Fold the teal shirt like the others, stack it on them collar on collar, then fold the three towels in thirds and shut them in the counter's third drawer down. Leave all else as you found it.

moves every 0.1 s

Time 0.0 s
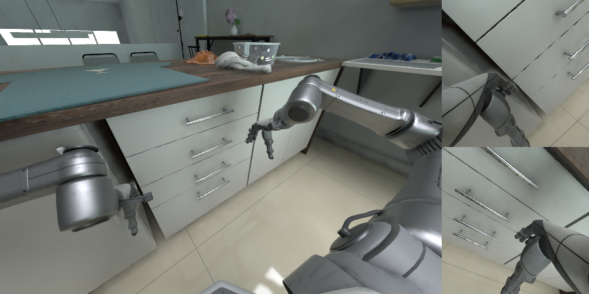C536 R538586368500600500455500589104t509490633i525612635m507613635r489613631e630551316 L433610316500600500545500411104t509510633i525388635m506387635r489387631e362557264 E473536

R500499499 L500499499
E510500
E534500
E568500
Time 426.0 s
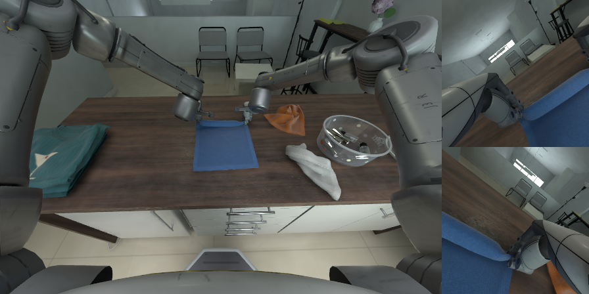C549 R533627409500600508499492600002t516537636i526554636m506556636r489561631e584526331 L473614398499596528503528404000t517460634i525449635m506448636r489449632e425508328 E500549

Rt503527490i495486494m500493496r500492500 Lt505461479
Rt506541480i493478489m499488493r500492500 Lt505461479
Rt506544476i493474487m499486493 Lt505461479
Rt506544477 Lt505461479
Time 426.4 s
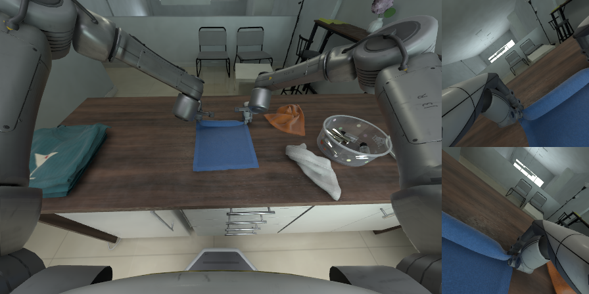C549 R533627409500600508499492600000t517540635i526554636m504552634r489552631e584526331 L473614398499596528503528404000t517460634i525449635m506448636r489449632e425508328 E500549

Rt506543477m501489494 Lt505461479
Rt506543477m501491495 Lt505461479
Rt506543477m500490495 Lt505461479
Rt506543477 Lt505461479
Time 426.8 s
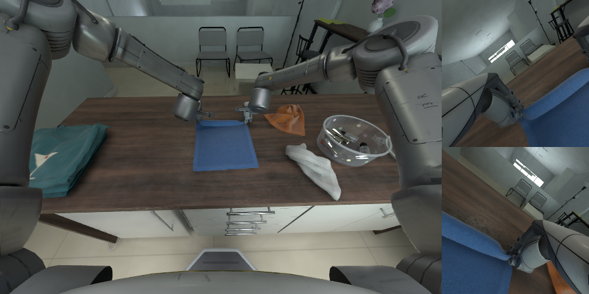C549 R533627409500600508499492600000t517541635i526554636m507551634r489551631e584526331 L473614398499596528503528404000t517460634i525449635m506448636r489449632e425508328 E500549

R500499498t506543477 Lt505461479
R500495496502500500500t506544477m497489494 Lt505461479
R500491493504500500500t506544476 Lt505461479
R500488491504500500500t506543477 L500500498t505461479
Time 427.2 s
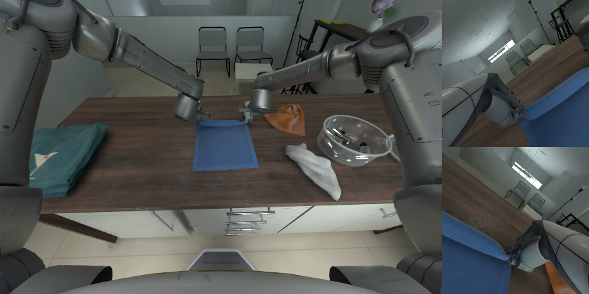C549 R534625407500599511499489599000t517542635i527555636m506550634r489551631e585525330 L473614398499596528503528404000t517460634i525449635m506448636r489449632e425508328 E500549

R500487491504500500500t506543477 Lt505461479
R500488492505500500500t506543477 L500500498t505461479
R500488492505500500500t506543477 L500500498t505461479
R500490488505500500500t506543477e503493497 L500500495501500500500t505461479
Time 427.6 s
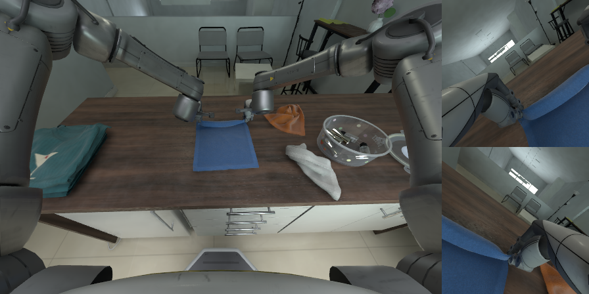C549 R534620405499598518499482598000t517542635i527555636m505550634r489551631e588521328 L474615398499596528503528404000t517460634i525449635m506448636r489449632e425509328 E500549

R500491484505500500500t506543477 L500500491502500500500t505461479
R501492483505500499500t506543476 L500499489503500500500t505461479
R501492483505500499500t506543476 L501499489503500500500t505461479
R500493483505500500500t506543476 L500499490502500500500t505461479
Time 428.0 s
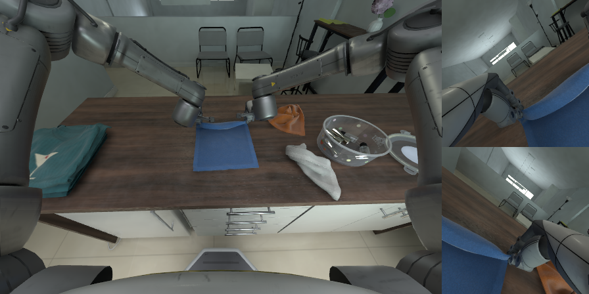C549 R534617398500597526499474597000t517542635i527555636m505550634r489551631e591518326 L474615394499595531503531405000t517460634i525449635m506448636r489449632e424509328 E500549

R500494484505500500500t506542476 L500500490502500500500t505461479
R500498484505500500500t506542476 L500502488503500500500t505460479
R500502484505500500500t506542476 L499504487503500500500t505460479
R500504484504500500500t506542476 L499505487503500500500t505461479
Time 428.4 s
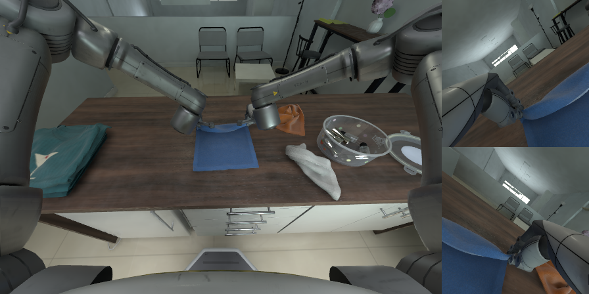C549 R534617392499595532499468595000t517542635i527555636m505550634r489551631e594519325 L474616390499594535503535406000t517460634i525449635m506448636r489449632e423510328 E500549

R500504485504500500500t506542476 L500505487503500500500t505461479
R500504485504500500500t506542476 L500505486503500500500t505461479
R500504484504500500500t506542476 L500505487503500500500t505460479
R500504484504500500500t506542476 L500505487504500500500t505460479
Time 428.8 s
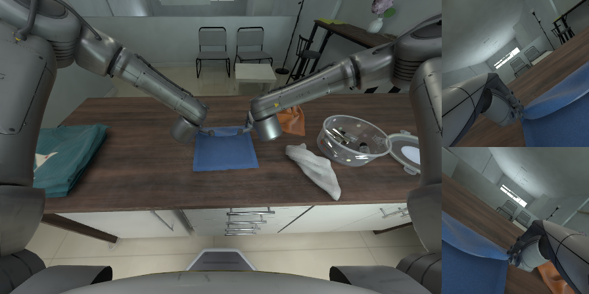C549 R534619386499593538499462593000t517542635i527555636m505550635r489551631e596522325 L474618385499592539503539408000t517460634i525449635m506448636r489449632e423513329 E500549

R500504485504500500500t506542476 L500505487503500500500t505461479
R499506487503500500500t506542476 L500506488502500500500t505461479
R499507488502500500500t506542476 L500507489502500500500t505461479
R499508489t506542476 L500509489t505460479
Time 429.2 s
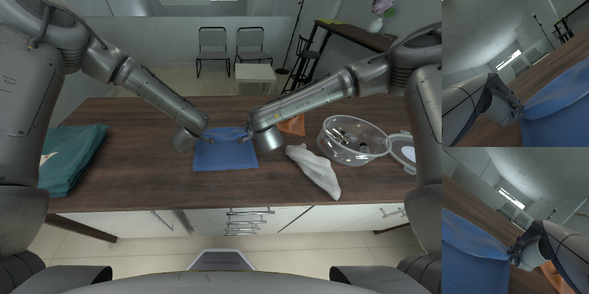C549 R534621381499591542499458591000t517542635i527555636m505550635r489551631e597525326 L474621380499591542503542409000t517460634i525449635m506448636r489449632e424516330 E500549

R500508489501500500500t506542476e497507503 L499508490502500500500t505460479
R500508488502500500500t506542476 L499508490t505461479e506509504
R500507490t506542476 L500507490t505461479
R500504493t506542476 L500504494501500501500t505461479
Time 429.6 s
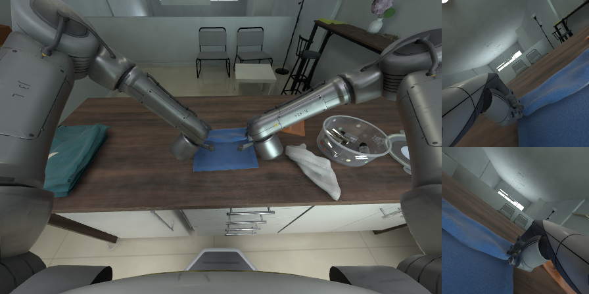C549 R534625378499590543499457590000t517542635i527555636m505550635r489551631e596528327 L474625377499590543503543410000t517460634i525449635m506448636r489449632e426519332 E500549

Rt506542476 L500502497t505460479
Rt506542476 Lt505460479
Rt506542476 Lt505460479
Rt506542476 Lt505461479
Rt506542476 Lt505461479
Rt506542476 L499500500t505460479
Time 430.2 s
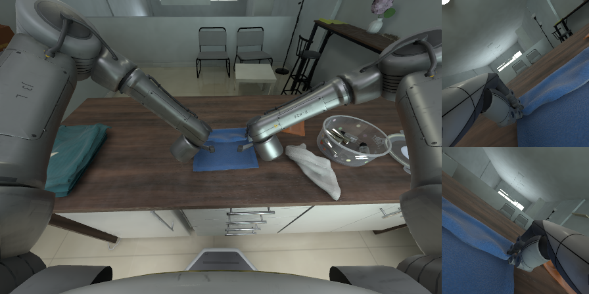C549 R534625377499590543499457590000t517543635i527555636m505550635r489551631e596529327 L474625377499590544502544410000t517460634i525449635m506448636r489449632e426520332 E500549

Rt506542476 Lt505460479
Rt506542476 Lt505460479
Rt506542476 Lt505461479
Rt506542476 Lt505461479
Rt506542476 Lt505460479
R500500499499500500500t506542476 L500500498t505460479
R500501498498499499500t506542476 L500501496498500499500t505460479
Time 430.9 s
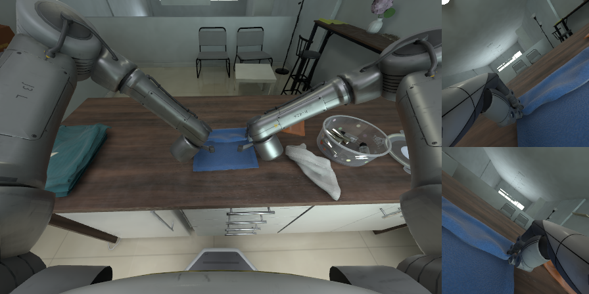C549 R534625377499591542499458591000t517543635i527555636m505550635r489551631e596529327 L474626376499590543503543410000t517460634i525449635m506448636r489449632e426520332 E500549

R500502496496499499500t506542476 L500501494497500499500t505461479
R500502496496499500500t506542476 L500501493496500500500t505460479
R501500497497499500500t506542476 L500501494t505460479
Rt506542476 Lt505460479
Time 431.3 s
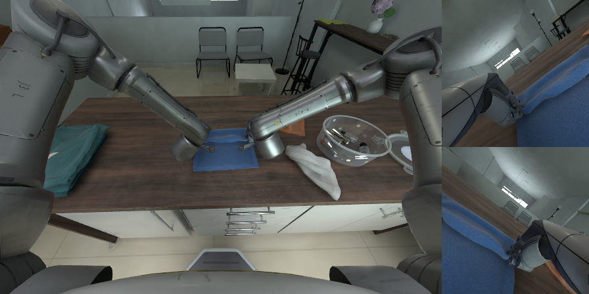C549 R534626376499593538497462593000t517542635i527555636m505550635r489551631e596527327 L474626374499592540503540408000t517460634i525448635m506448636r489449632e425519332 E500549

R500499499t506542476 Lt505461479
Rt506542476 Lt505461479
Rt506542476 Lt505460479
Rt505538480i492477489m500492495r500502501 Lt504465482i494519490m499511493r500498500
Rt501518491i497495497m501505498r500510501 Lt501482492i498503497m500498497r500491500
Rt498494499i500512501m501516501r500518501 Lt499505499i500485500m500488498r500481500
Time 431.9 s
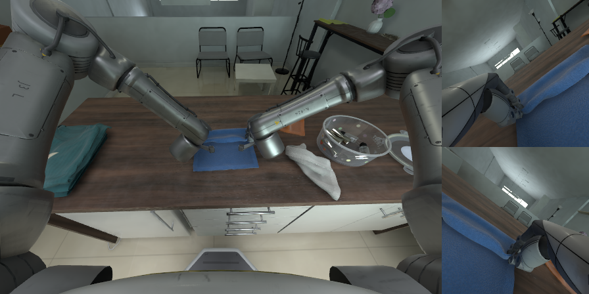C549 R534626376499593538497462593000t518544634i527558637m506553634r489557632e596527327 L474626374499592539503539408000t517458633i525445635m506445635r489444631e425519332 E500549

Rt497484500i499517500m500521502r500519500 L500500499t498513500i500480501m501483500r500477502
Rt497480501i498517498m500521502 Lt497517501i499481499m500482500r500486500
Rt498487501i498510498m500512500r500507499 Lt498511501i499489500m500488501
Rt499495500i499502499m500504500 Lt499505501i500497500m500495500
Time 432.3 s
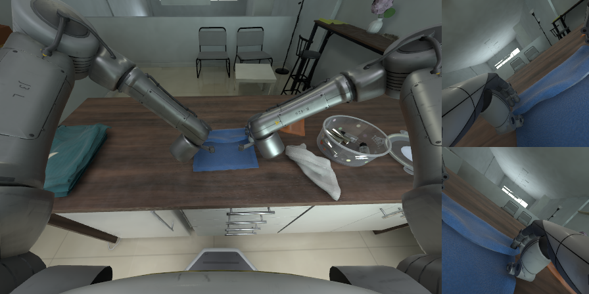C549 R534626376499593538497462593031t515528634i525576635m506575635r489574631e596527327 L474626374499592539503539408029t515471633i524425635m506426635r489426632e426519332 E500549

Rr500501500
Rm500499500 Lt499503501m500501500
Ri500498500m500499500 Lt499504501i500501500
Rt500502500r500497500
Rt500507499i499497499m500499499r500495500
Rt501509498i499496499m500498499
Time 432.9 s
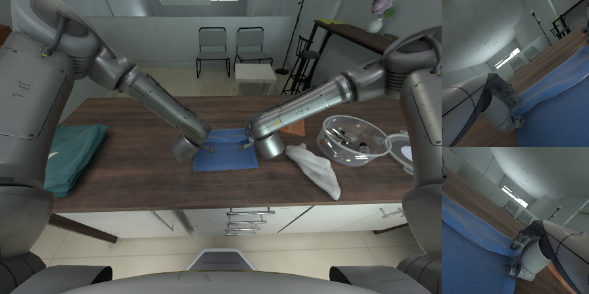C549 R534626376499593538497462593027t515530633i525573635m506573635r489572632e596527327 L474626374499592539503539408029t515471634i525426635m506426635r489426631e425519332 E500549

Rt500507499 Lt499504501
Rt500502500i500498500r500499500
R500496498498500500500t499498501i500500501m500501501 L499497498498500499500t499508500i500497500m500497500r500497500
R501488497495500500500t498493501i500503500m500504501r500504500 L498489498494500499500t498512500i500494500m500494500r500494500
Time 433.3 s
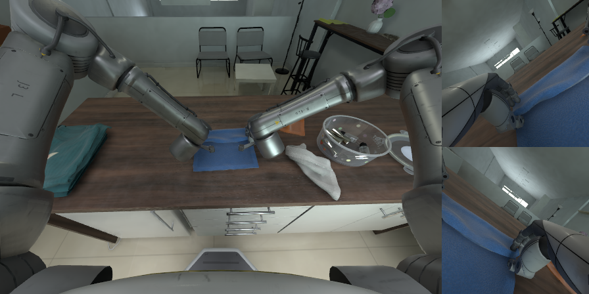C549 R534626376499593537497463593019t516536633i525571635m506571634r489569631e596527326 L474626374499592538503538408031t515473634i525426635m506426635r489425631e425518332 E500549

R501480497492500500500t498489501i500506500m500507501r500509500 L498481497491500500500t498512500
R501476496491500500500t498488501i500507500m500507501r500510500 L499476496490500500500t499505500
R501478492491500500500i500506501m500506501 L500478492490500500500t500498500
R500486483493500499500i500504500m501504500 L501485483492500499500t501495500
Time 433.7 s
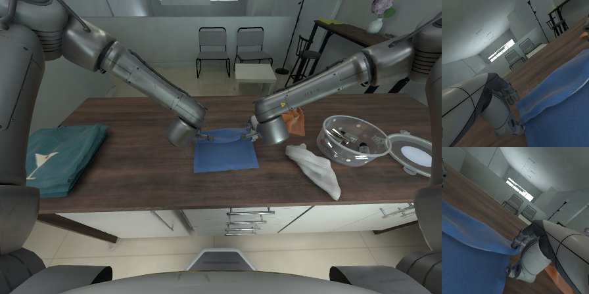C549 R535618374499597525497475597040t514523634i525579635m506579635r489579632e599516322 L473618372499597525503525403046t513482634i525421635m506421635r489420632e422507327 E500549

R500492476494499499500m501503500 L501492475494500499500
R500495472495499500500 L501495471495499500500
R500494471495499500500e502490494 L502494470495499500500e504490496
R500494472495499500500i500499500 L503494470495499500500
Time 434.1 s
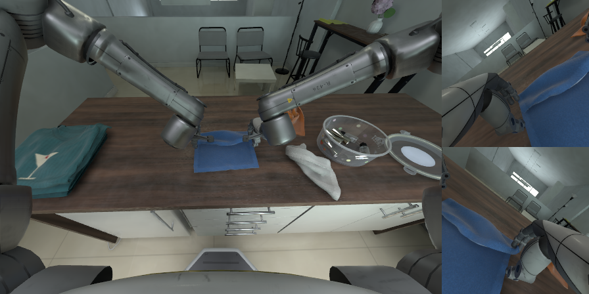C549 R535615362499598518496482598043t514522634i525582635m507581635r489580632e600511319 L474615360500598518504518402042t514478634i525421635m506420635r489420632e421503324 E500549

R500494472494499500500 L502494471494499500500
R500495472494499499500m500499500 L502495471494499500500
R500495472494499499500i500498500 L502495471494500500500
R500495472495500500500 L501495471495500500500
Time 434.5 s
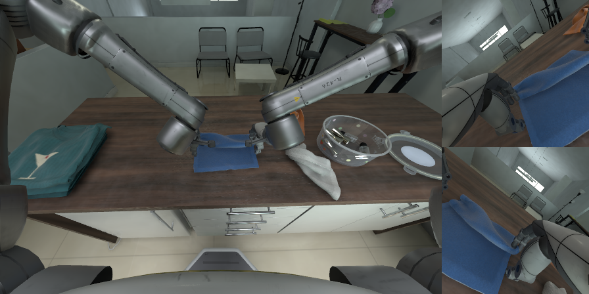C549 R535613351500600510495490599043t514522634i525581635m507580635r489580632e602508317 L475613348500600510505510401042t514478634i525421635m506420635r489420632e422499323 E500549

R500495476496500500500 L501496475496499500500
R500497486i499498500 L501497486497499500500
L500499495
R500500500499500500500
